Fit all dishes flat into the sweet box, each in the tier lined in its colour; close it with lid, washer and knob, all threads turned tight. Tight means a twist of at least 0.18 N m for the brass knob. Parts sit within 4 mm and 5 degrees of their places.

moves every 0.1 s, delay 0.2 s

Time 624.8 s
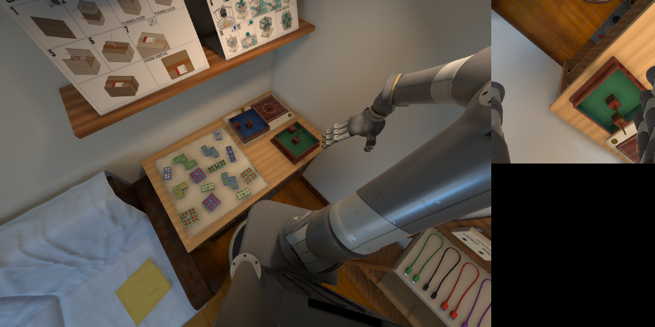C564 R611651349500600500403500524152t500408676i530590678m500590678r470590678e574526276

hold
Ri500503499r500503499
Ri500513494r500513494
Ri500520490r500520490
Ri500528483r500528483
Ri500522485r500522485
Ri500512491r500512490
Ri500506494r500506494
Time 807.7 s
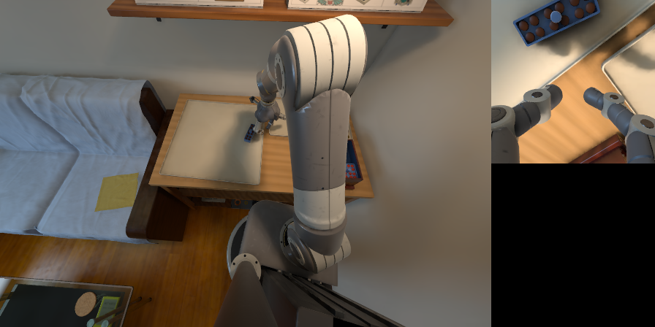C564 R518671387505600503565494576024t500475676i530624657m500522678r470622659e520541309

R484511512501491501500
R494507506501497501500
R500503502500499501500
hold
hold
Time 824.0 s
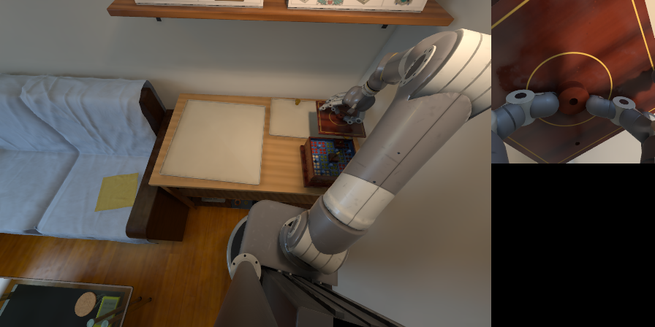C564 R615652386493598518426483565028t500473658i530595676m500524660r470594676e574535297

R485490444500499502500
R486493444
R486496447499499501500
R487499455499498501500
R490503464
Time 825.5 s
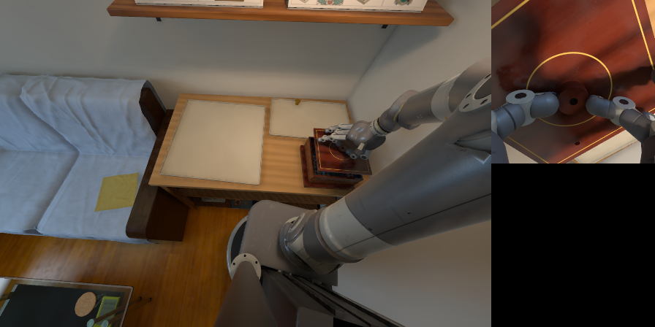C564 R603649342490598518424480562028t500473658i530595676m500524660r470594676e560521269

R501500499498498501500
R500501499498498501500
R500503500
R500504500
R500504500
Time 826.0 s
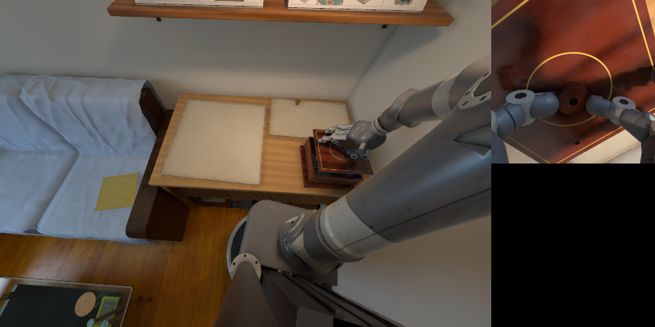C564 R603650342488598515423481561028t500473658i530595676m500524660r470594676e561522271

R500505500
R500505500
R500504499
R500504499
R500505500
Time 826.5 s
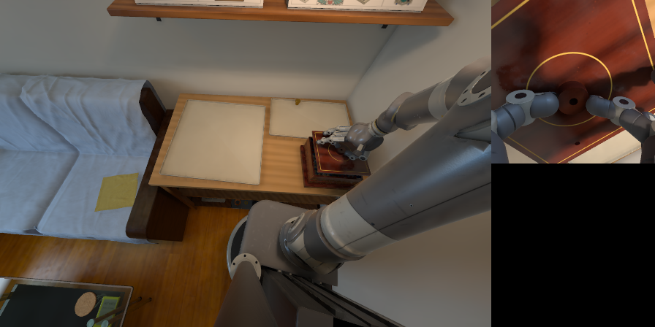C564 R603653342488598515423481561028t500473658i530595676m500524660r470594676e563523273

R500505500
R500504500
R500504500
R500504500
R500505500
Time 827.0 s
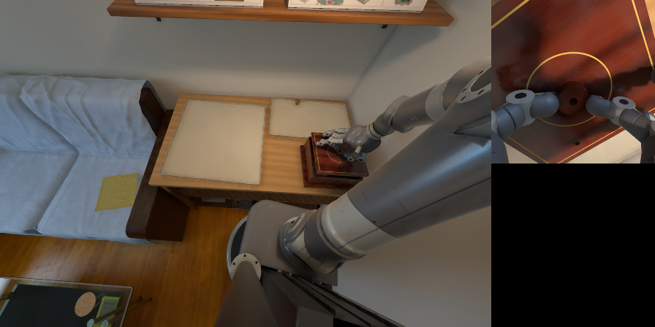C564 R603656342488598515423481561028t500473658i530595676m500524660r470594676e564523274

R500504500
R500504500
R500504500
R500505499
R500505499
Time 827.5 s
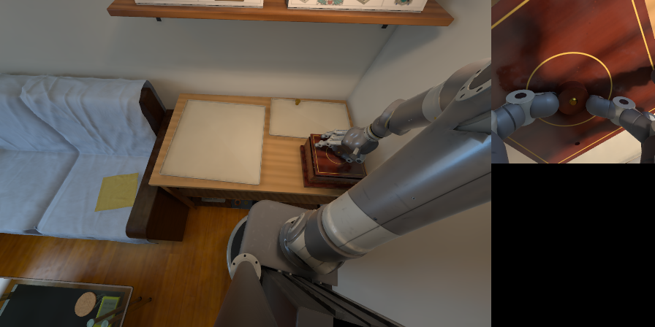C564 R603659342488598515423481561028t500473658i530595676m500524660r470594676e566524276

R500504500
R500504500
R500504500
R500503500
hold
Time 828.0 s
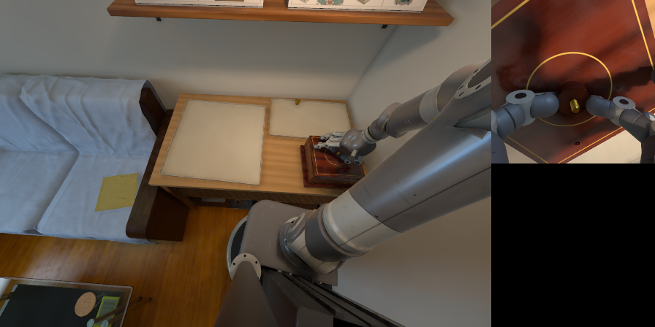C564 R603662342488598515423481561028t500473658i530595676m500524660r470594676e567525277

hold
Rt500513493m500480489
R500500499t500507497m500490495
Rt500499500m500500501
Rt500498500m500502500
R500500500t500497500m500503500
Rt500496500m500505500
Rt500495500i500510495m500505500r500510495
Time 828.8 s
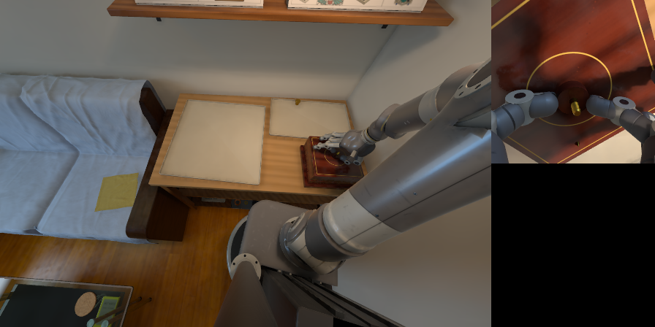C564 R603663342488598515423481561031t500471658i530595676m500525660r470594676e567525278

Ri500517491r500517491
Rt500498500i500522486r500517491
Ri500518487r500516489
Rr500514489
R500494500i500508493r500511491
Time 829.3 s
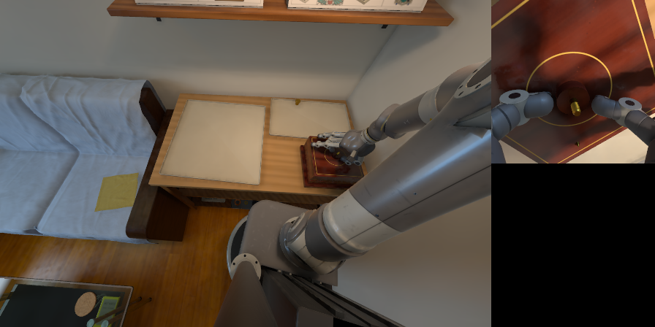C564 R603663342488598515423481561040t500467658i530616664m500530660r470613667e567525278

R500485500t500502500i500505496m500499500r500508494
R501479502t500503499m500498499
R503479504500501499500t500506498i500497503m500492497r500497503
R511485514500503499500t500502499i500499500m500497499r500499500
R520493525499506498500t500505498i500496503m500492497r500497502
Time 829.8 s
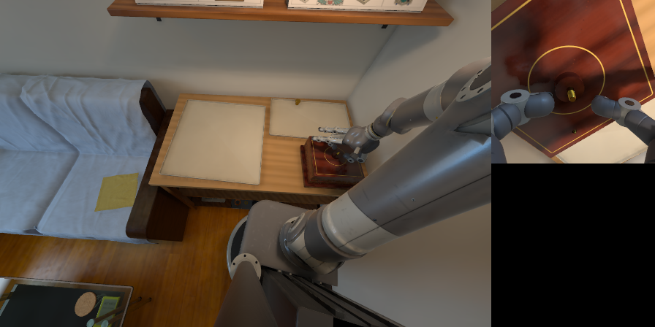C564 R604655343489598516423482561035t500469657i530624658m500528659r470624657e564523274

R531502537499508496500t500500501i500502498m500499501r500502498
R538509546499510495500t500504499i500497503m500494499r500496503
R541515551499512495500t500499502i500503497m500504503r500503498
R542520553499512495500t500499501
R542527553499512494500
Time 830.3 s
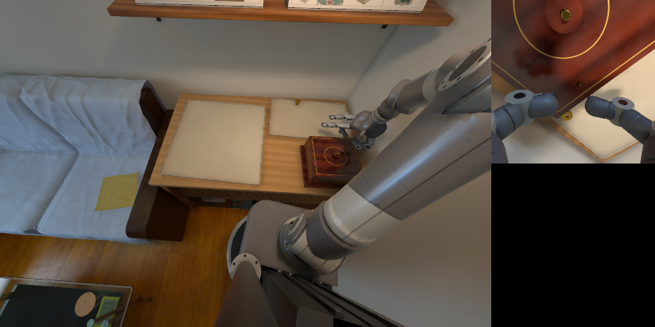C564 R621657364498599514433488574026t500473657i530621660m500522658r470621659e573531290

R541534551499512494500
R536541547499510494500i500501500
R531546538499508495500m500501500
R522544526500506496500
R512537515
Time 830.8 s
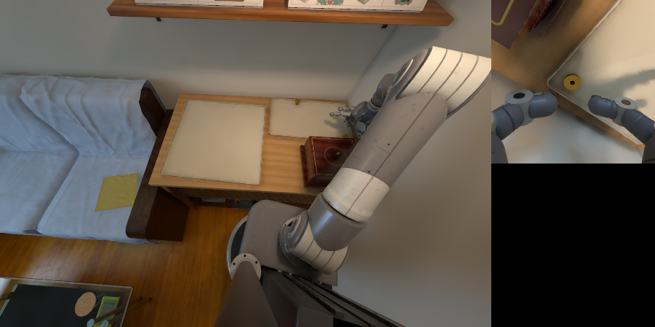C564 R642676389508599509449497586032t500471658i530626656m500526660r470625657e584555317

R505525506501501498500
R502511501
hold
hold
hold
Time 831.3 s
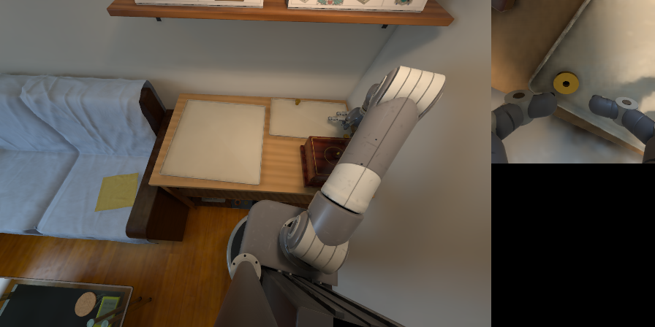C564 R645688394511599509452498587033t500471658i530625657m500527660r470625657e586564323

R498500503500500501500
R496500506499500503500
R495503508498500504500
R494506510498500505500
R495511507
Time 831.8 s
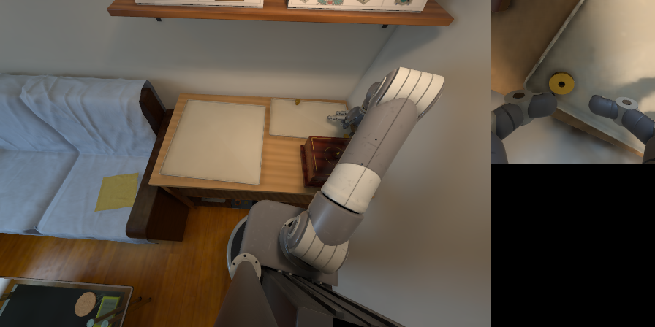C564 R644688396508599508452497588033t500471658i530625657m500527660r470625657e587567324

R498514503
R500512501
R500507501
R498503503500500501500
R496501508499500502500
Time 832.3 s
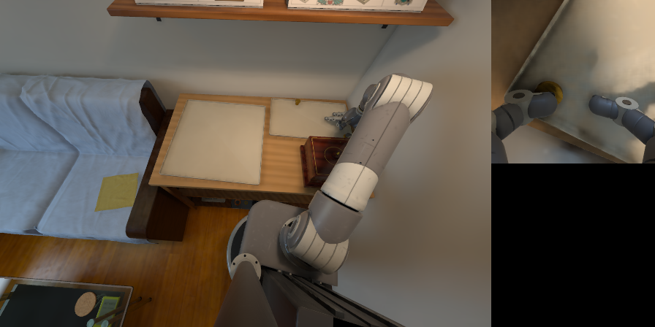C564 R642694398505600507452497588033t500471657i530625657m500527660r470625657e589572326

R494501514499500502500
R491501519499500503500
R489501521498500503500t500499501
R491501520498500503500
R494501514
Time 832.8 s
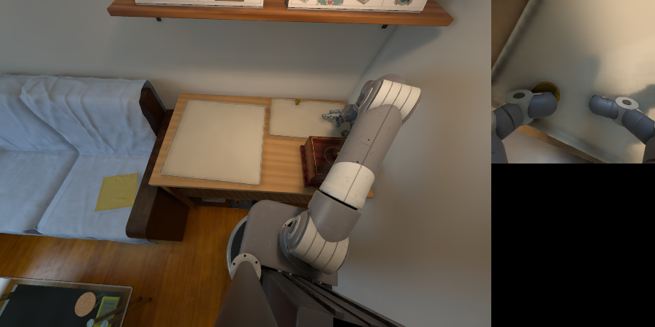C564 R638694405500600504452497588033t500471658i530625657m500527660r470625657e589579330

R497500507500500501500
R499495502
R501489499
R504487493500500500500
R508490486498500499500
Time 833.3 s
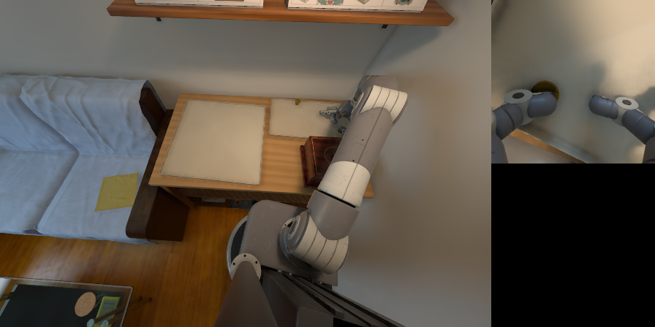C564 R637691409499600503452497588033t500470658i530625657m500527660r470625657e588582331

R508494486
R506497489
R503500494499500500500
hold
hold
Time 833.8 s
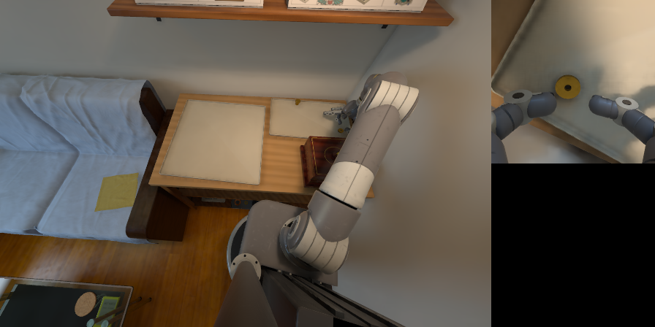C564 R640688403500600501452499588034t500470658i530625657m500527660r470625657e589578329

hold
R500502499
R499505499
R499510499e496504504
R499514499499500499500t500503500m500497500e497507505
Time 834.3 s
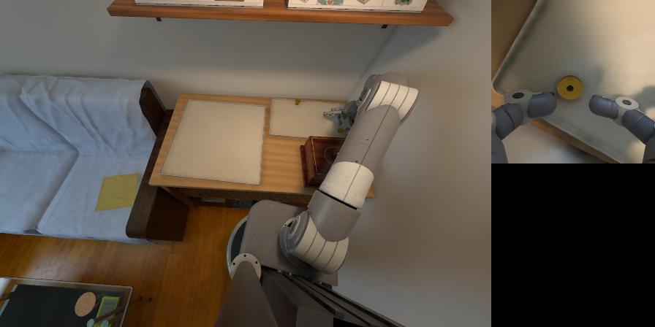C564 R640690403500600500452500588034t500470658i530625657m500527660r470625657e589578329

R499513499t500502499i500499501m500497499r500498501e500506503
R500507500500500500500t500503500i500500499m500497500r500499500e500503501
R500502500t500501499i500499500m500498499r500499500
Rt500502500i500501499m500499500r500502499
Rt500501499i500502498m500497499r500500501
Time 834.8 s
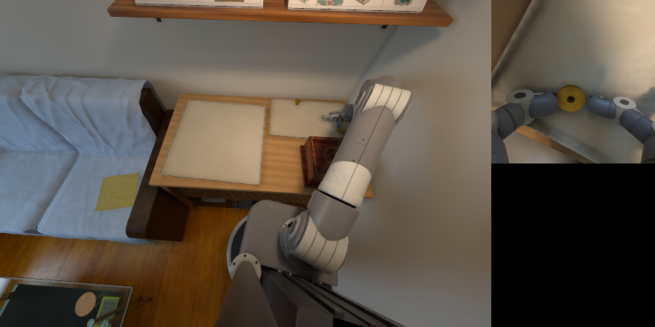C564 R640695403500600500452500588029t500473658i530623659m500524660r470623658e589581331

Rt500501499i500499500m500496499r500496504
Rt500502499i500496503m500496499r500493506
Rt500502499i500495504m500496499r500492506
Rt500503499i500495504r500492506
R501501499m500496499r500492506
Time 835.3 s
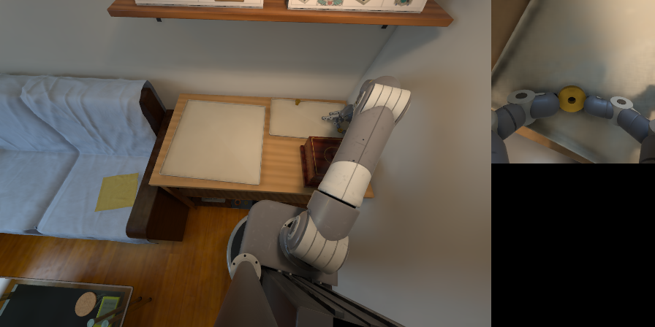C564 R639695403500600500452500588025t500474657i530617664m500521659r470619662e589581331

Ri500495503r500492505
Rt500504499r500492505
Rm500495498r500492505
Rr500492505
R501501498i500499501m500494497r500492505
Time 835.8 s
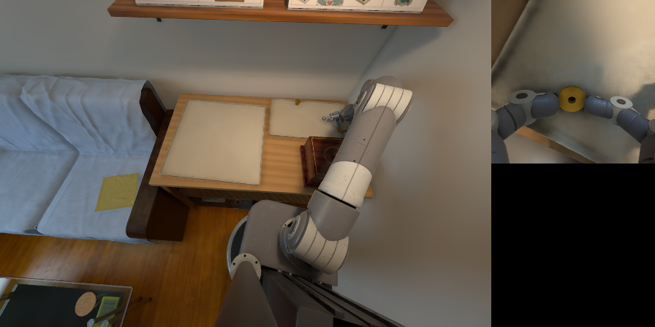C564 R639694403499600501452499588024t500474658i530612667m500521660r470612666e589581331

R501492498t500505498i500498502m500492497r500492505
R500480497i500498502r500492505
R497466494t500506498i500498501r500492505
R492456488m500492496r500491504
R484453476e479453481
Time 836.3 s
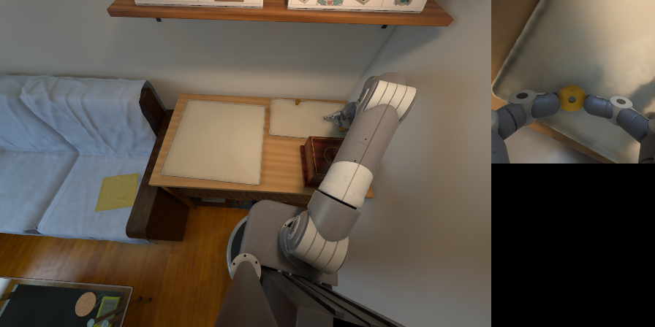C564 R639686401500600500452500588024t500474658i530608670m500521660r470603672e587575328

R476454464r500495502e474445474
R472459456e474445466
R470464451500500501500e474449461
R468470447e474453458
R465474444
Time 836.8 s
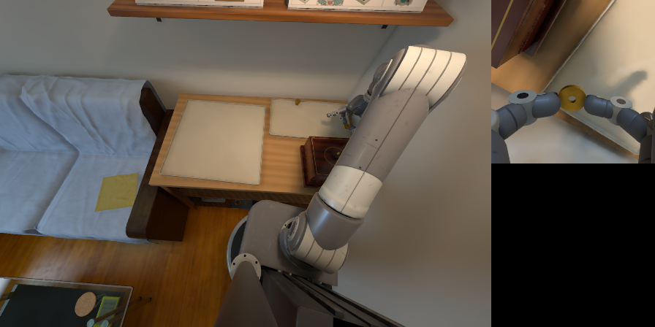C564 R627663382500600501452499588024t500475658i530604673m500521660r470595676e574546312

R464480442
R464486442
R467490447499500501500
R472494454
R480499467
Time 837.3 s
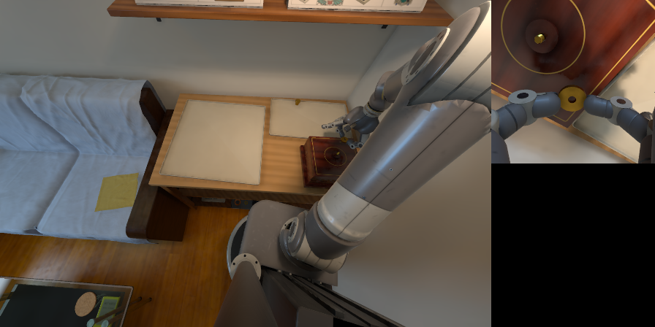C564 R610653354500600502452499588024t500475658i530603673m500521660r470595676e563529291

R489503482
R495504493
R499502498
hold
hold
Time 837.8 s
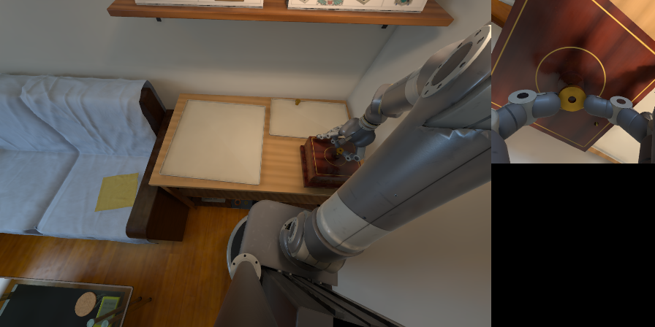C564 R603653342500600501452499588024t500475658i530603673m500521660r470595676e557523278

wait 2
R501500499500500501500
R501501499
R501502499501500501500
R501504500
R501506500
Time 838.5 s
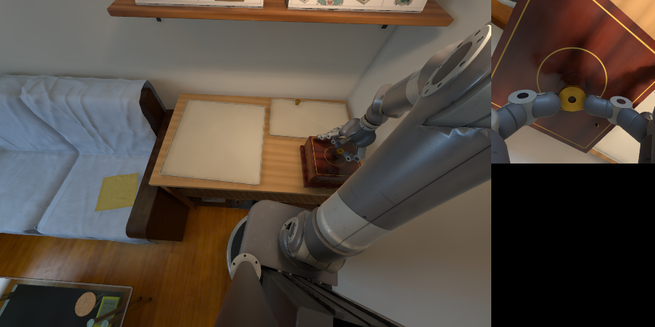C564 R603654342499600501452498588024t500475658i530603673m500521660r470595676e558523279

R500509500
R499509499
R500509499
R500509499
R500507499
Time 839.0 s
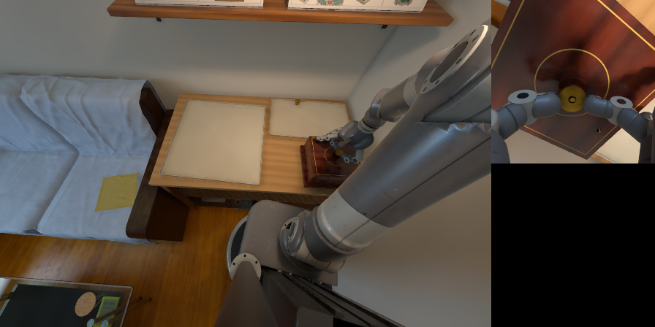C564 R603658342498600502452498588024t500475658i530603673m500522660r470595676e559524281

R500504500
R500502500
hold
hold
Rt500504498i500503498m500493497
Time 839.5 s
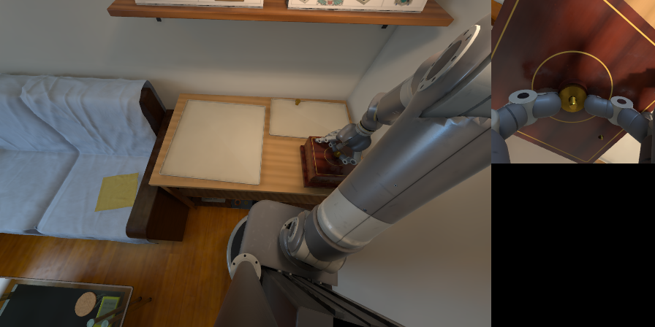C564 R603661342498600502452498588024t500475658i530603673m500522660r470595676e560525282

Rt500501499i500501499m500498499
Rt500499500i500501500m500501500
Rt500498500m500502500
Rt500496500m500503500
Rt500497500i500509494m500503500r500511494
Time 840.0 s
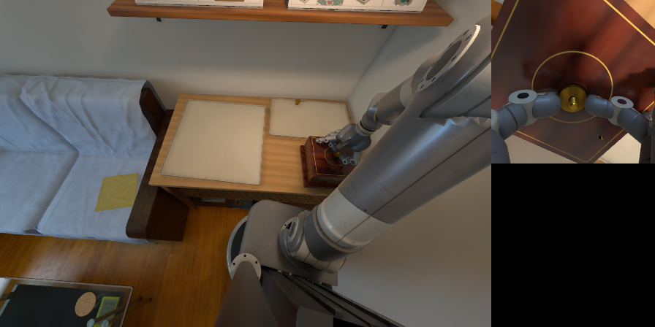C564 R603660342498600502452498588025t500475658i530602674m500523660r470595676e560525282

Ri500513491r500520489
R499500500i500516488r500520488
R499499500r500518488
R500491500i500509492r500512491
R500482502t500497500i500506495m500504500
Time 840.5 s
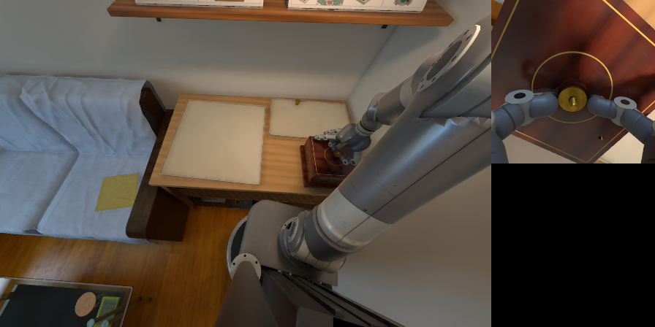C564 R603660342498600502452498588031t500472658i530618662m500525660r470616664e560525282

R498482510500497499500t500496500m500505500r500503497
R496488522501494498500t500496500
R494497539502489497500r500501499
R491504552504485496500
R489509560505482495500
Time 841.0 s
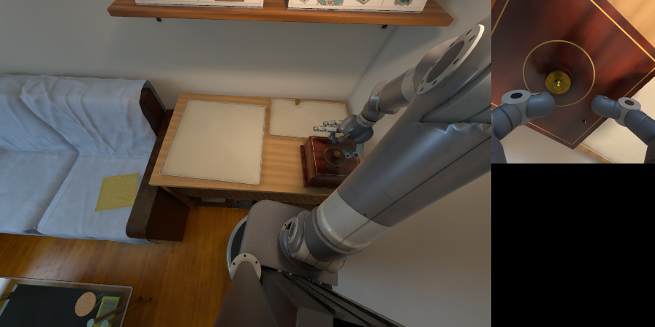C564 R601654352501600504444497583039t500468658i530625657m500530660r470624658e558525283

R488512564505481495500
R487515566506481496500
R488517566507481496500
R489518566508481496500
R489519566508480497500
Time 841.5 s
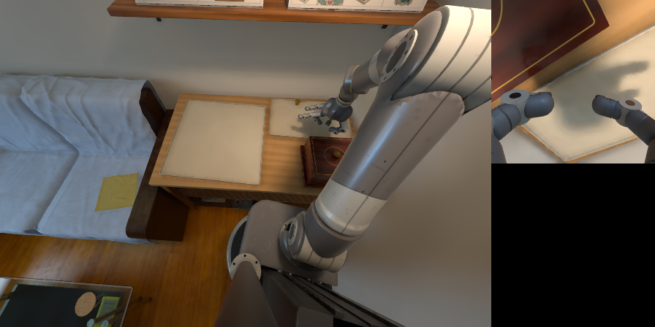C564 R595661386506599513419497558040t500468658i530624657m500530660r470625657e561534302

R489519566508480498500
R489519566508481498500e510533534
R489519565509481498500e511537533
R489520566509480499500e515541531
R491519566509481500500
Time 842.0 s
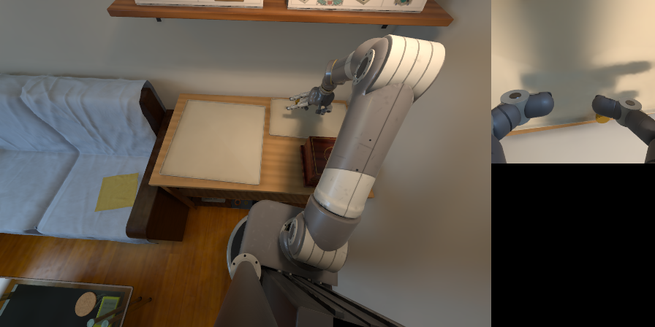C564 R588671422502596527403495524040t500468658i530624657m500530660r470624657e567552322

R492518564509482500500
R493517555508484500500
R494515544507487500500
R497511528505491501500
R499508514
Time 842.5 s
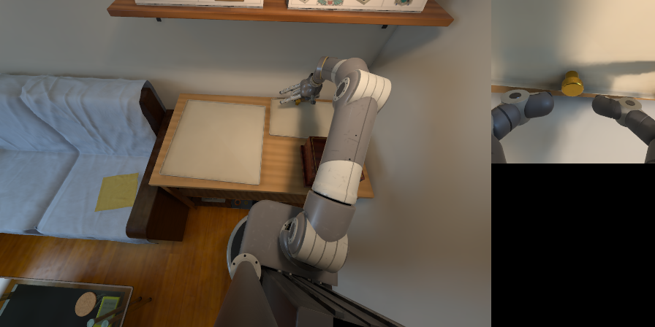C564 R583680454491592538400494492040t500468658i530624657m500530660r470624657e573580337

R501504505502499500500
hold
R500500500
hold
hold
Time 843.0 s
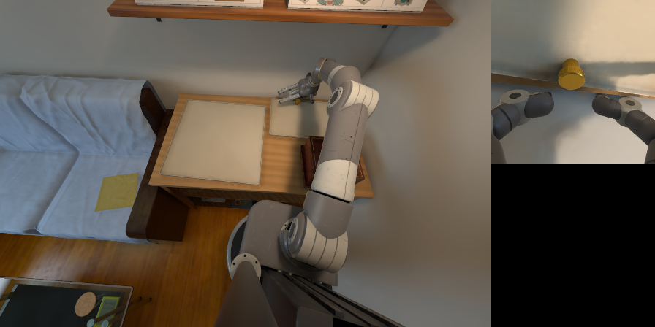C564 R582683458489591540401494488040t500468658i530624657m500530660r470624657e574585339

R499502500
R499504500
R499509500
R499513500
R499515500
R500514500t500504500m500496500
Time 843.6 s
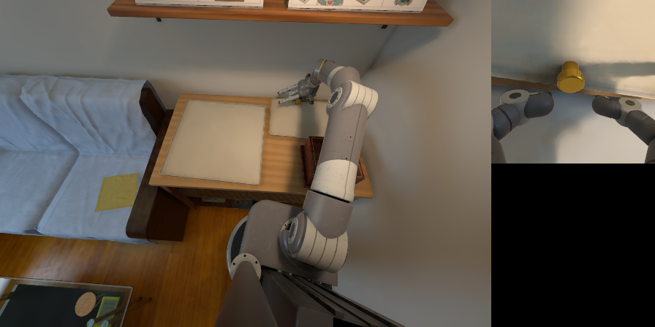C564 R582686458489591540401494488040t500468658i530624657m500530660r470624657e574587340

R501510499t500504499m500495498r500499501
R501506499t500503500m500497500r500500499
Rt500503499i500499501m500496498r500498501
R500501500t500501500i500500499m500500501r500501499
Rt500501499i500499501m500496499r500500501
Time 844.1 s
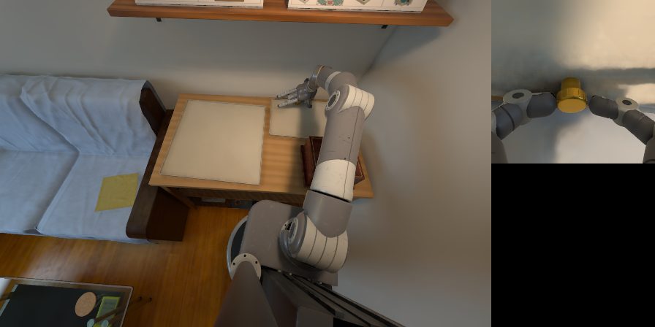C564 R582691458489591540401494488033t500471658i530624657m500527660r470623658e574590340

Rt500506498i500496503m500489496r500496503
Rt500511495i500495504m500481491r500493506
Rt500513494i500492506m500480490r500492506
Rt500514494i500492506m500481491r500492506
Ri500492506m500481491r500492506
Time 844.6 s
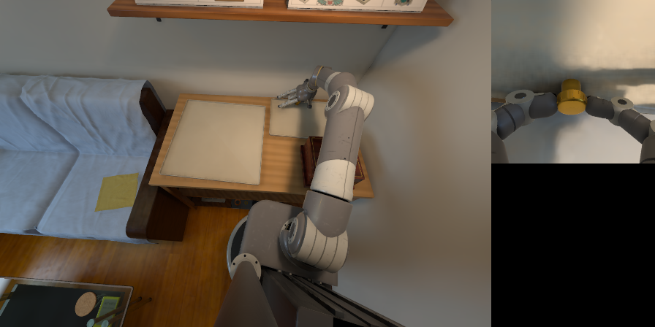C564 R582691458489591540401494488025t500473657i530619662m500521658r470619661e574590340

Ri500492505m500480491r500492505
Ri500492505m500480490r500492505
Rt500513494i500492505r500492505
R500498500i500492505r500492505
R500492499i500493504r500492505
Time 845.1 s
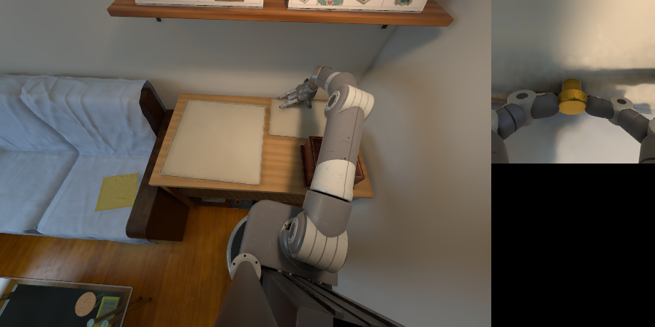C564 R582691458489591540401494488024t500474657i530607670m500521659r470607669e574590340

R501485498r500492504
R502477490500499500500
R504474479i500498501
R507474464500498500500i500498501r500498501
R508476452
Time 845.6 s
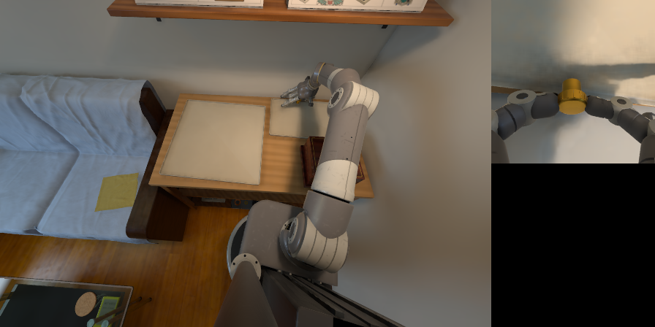C564 R582684454489591540401494487024t500474657i530599675m500521659r470596676e576579336

R510476443500497500500
R510476438499497501500
R511477435499497501500
R511478434499497500500e508459451
R511478434499496500500e504463451
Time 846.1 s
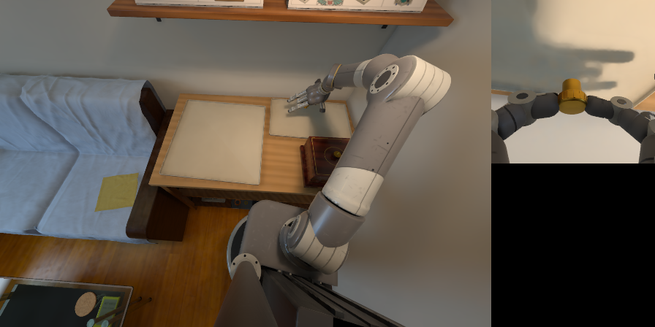C564 R587671426488591540402494483024t500475657i530598675m500521659r470595676e584552313

R511478435
R512479435498497501500
R512480434498496501500
R512481435499497501500
R512482437499497501500
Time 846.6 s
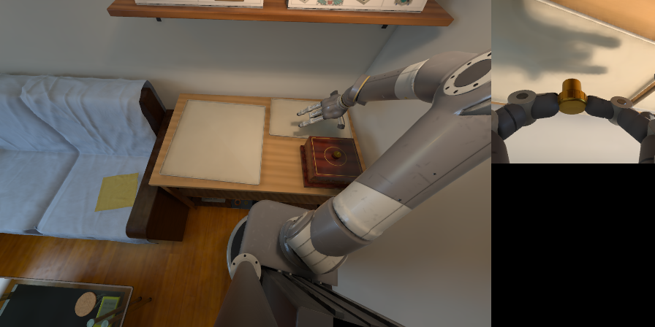C564 R594659390486591539403494478024t500475657i530598675m500521659r470595676e585533285

R512484437499497500500
R511486437499497500500
R509490449499497501500
R506495468e494496479
R504499480499498501500e505500480
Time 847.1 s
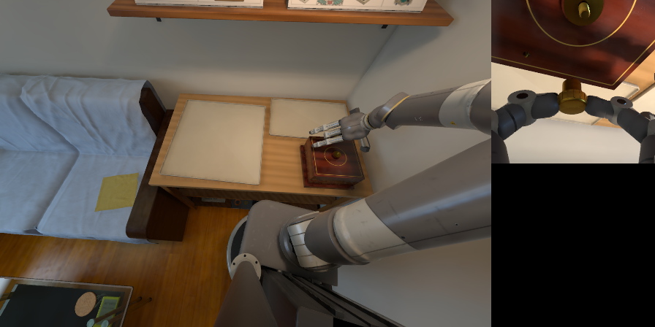C564 R600651356485591538404495473024t500475657i530598675m500521659r470595676e573523263

R504499481e506500480
R503499482e505500483
R503501488e505501488
R502502494500499500500
hold
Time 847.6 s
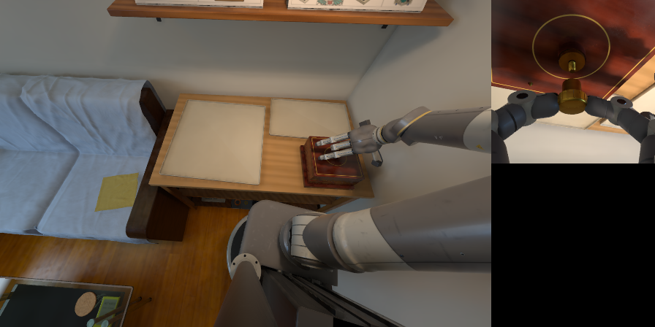C564 R602650344483591537404494471024t500475657i530598675m500521659r470595676e576524253

hold
R500500500
hold
hold
hold
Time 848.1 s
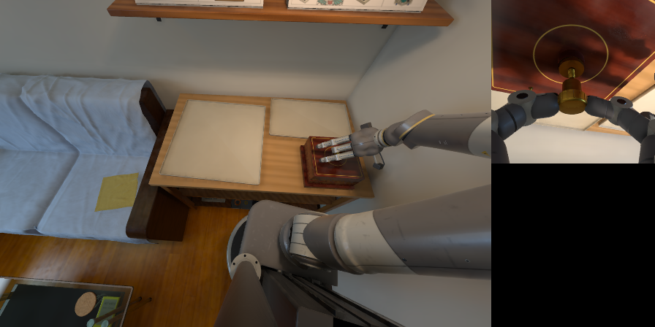C564 R603651343483591537405494471024t500475657i530598675m500521659r470595676e576524253

R500502499
R500504498e506502496
R500505499e509503495
R501505500e509503496
R500505500e509503497
R500505500e508503497
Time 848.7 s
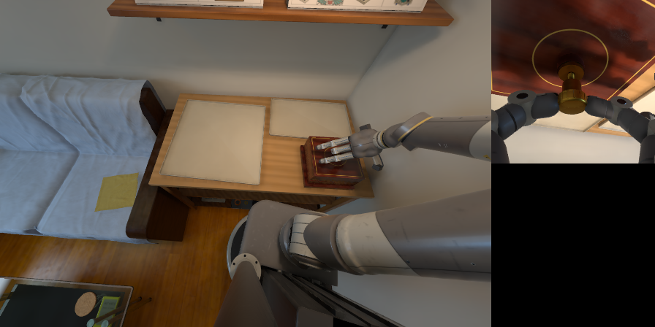C564 R603653343483591537405494471024t500475657i530598675m500521659r470595676e580525251

R500505500e508503497
R500504500e507503497
R500502500e504502498
Re502501499
hold
